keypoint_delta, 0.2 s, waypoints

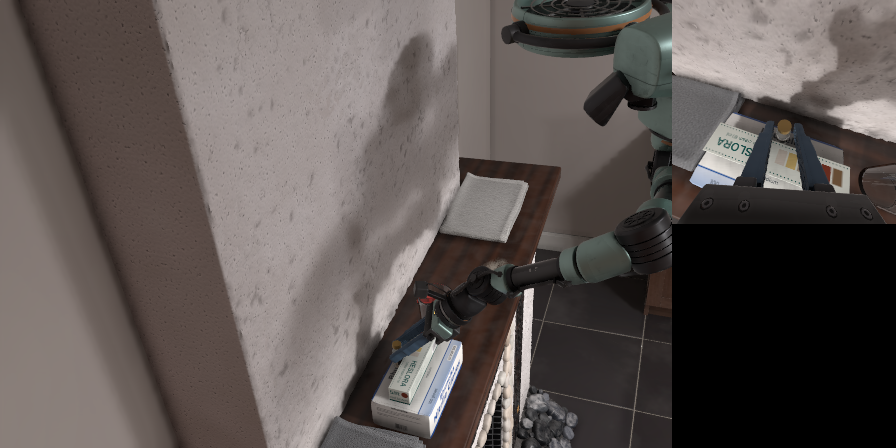R 7 987 1038, -71 69 13, 18 0 98, 28. Camera 1096, -6 54 84, 99 12 0

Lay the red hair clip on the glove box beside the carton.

R517451525
